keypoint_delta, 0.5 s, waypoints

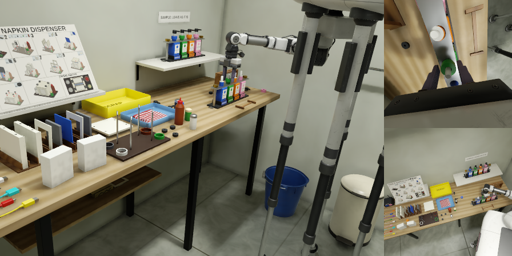R 239 447 1866, 0 100 0, 79 0 -62, 43. Base. Camera 581, 3 38 93, 100 -8 0

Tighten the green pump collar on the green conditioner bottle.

R500499499487501461514501541 B500500500
